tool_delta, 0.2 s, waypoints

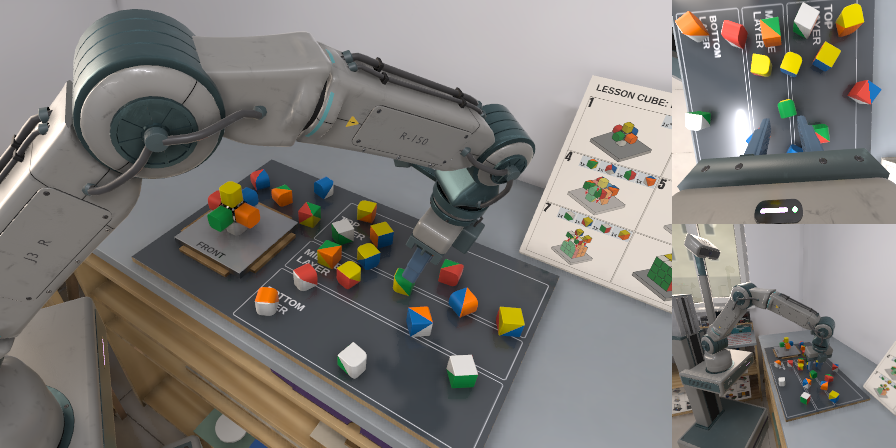R 122 489 486, -22 96 15, 55 0 84, 38. Camera 1351, 0 65 76, 100 -1 0

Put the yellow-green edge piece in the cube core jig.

R496507516505502482500
